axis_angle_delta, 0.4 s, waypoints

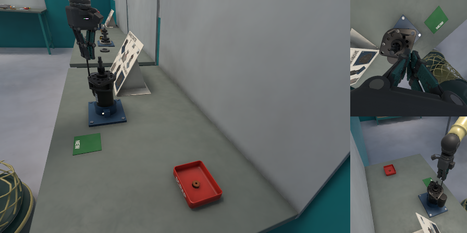R 694 -208 269, -1 1 -100, -96 -29 1, 4. Base. Camera 608 -959 464, 47 70 -53, 86 -50 9

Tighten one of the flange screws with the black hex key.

position: -0.7 0.0 0.1; rotation: -0.02 -0.01 -1.00 29.7; gripper: 0.0
base: 0.0 0.0 0.0
